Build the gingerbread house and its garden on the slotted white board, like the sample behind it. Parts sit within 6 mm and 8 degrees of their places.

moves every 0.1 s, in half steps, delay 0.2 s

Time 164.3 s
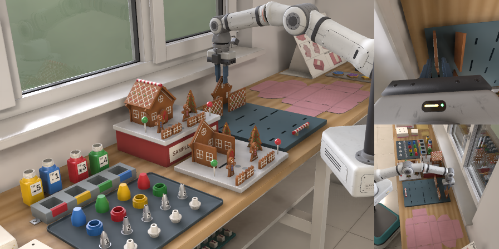C521 R533626699499600500576500436023e595554631

hold
hold
R500488500
R500470500499500498497
R501442497
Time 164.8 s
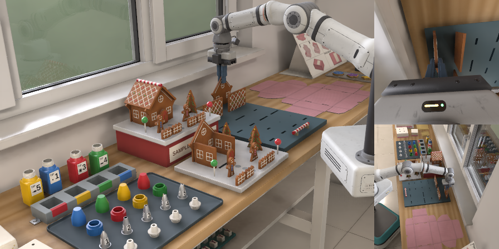C521 R533626699499600500576500436007e595554631

R504418491
R512404475
R523404455
R534420433
R543442417500498500500
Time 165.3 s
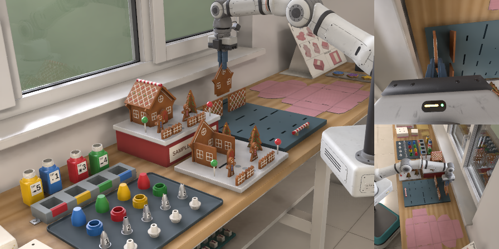C521 R536606694500600499576500436006e598543626

R548466405
R547482399
R544488393
R538492392
R530492390
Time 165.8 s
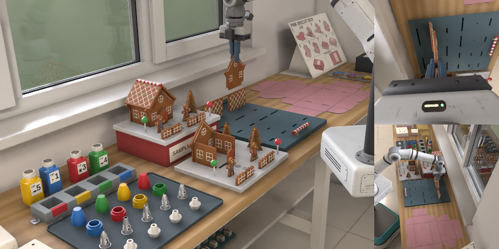C521 R546598670500600500577500436006e611517608

R523492389
R516490388
R511490387500498500500
R502490384
R496490386
